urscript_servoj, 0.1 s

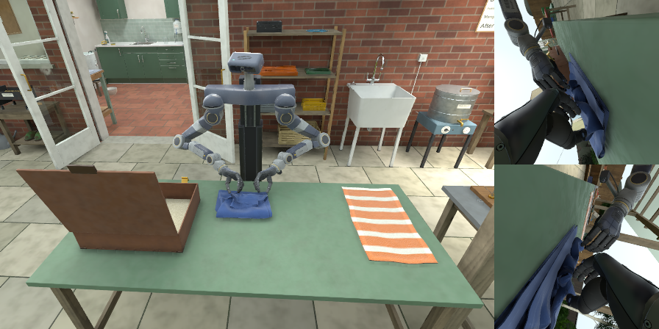R joints 92 46 -134 120 15 -15 -52, 416 -72 857, 88 8 -47, -6 100 6, 33, tips 15 23 125, 21 71 125, 4 71 125, -12 72 122, -28 73 109. L joints 95 49 -136 122 18 -16 -57, 404 86 855, 88 -6 -47, 7 100 0, 30, tips 15 -24 125, 21 -70 125, 4 -70 126, -13 -70 122, -28 -72 109. Torso joints 549. Base. Camera 1591 71 1744, -85 -5 -52, -5 100 -2
servoj([1.6102, 0.8072, -2.3419, 2.0891, 0.2597, -0.2555, -0.9100]) # right
rq_move(167) # right
set_thumb([0.015, 0.023, 0.125]) # right
set_index([0.021, 0.071, 0.125]) # right
set_middle([0.004, 0.071, 0.125]) # right
set_ring([-0.012, 0.072, 0.122]) # right
set_little([-0.028, 0.073, 0.109]) # right
servoj([1.6514, 0.8592, -2.3687, 2.1299, 0.3153, -0.2809, -0.9971]) # left
rq_move(174) # left
set_thumb([0.015, -0.024, 0.125]) # left
set_index([0.021, -0.070, 0.125]) # left
set_middle([0.004, -0.070, 0.126]) # left
set_ring([-0.013, -0.070, 0.122]) # left
set_little([-0.028, -0.072, 0.109]) # left
set_torso([0.549])
set_base([0.000, 0.000, 0.0000])

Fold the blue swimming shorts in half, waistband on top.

servoj([1.6252, 0.8231, -2.3539, 2.0975, 0.2591, -0.2446, -0.9081]) # right
rq_move(150) # right
set_thumb([0.015, 0.018, 0.125]) # right
set_index([0.021, 0.076, 0.125]) # right
set_middle([0.004, 0.076, 0.125]) # right
set_ring([-0.012, 0.076, 0.122]) # right
set_little([-0.028, 0.077, 0.109]) # right
servoj([1.6641, 0.8724, -2.3795, 2.1355, 0.3143, -0.2699, -0.9961]) # left
rq_move(158) # left
set_thumb([0.015, -0.020, 0.125]) # left
set_index([0.021, -0.074, 0.125]) # left
set_middle([0.004, -0.074, 0.126]) # left
set_ring([-0.013, -0.075, 0.122]) # left
set_little([-0.028, -0.076, 0.109]) # left
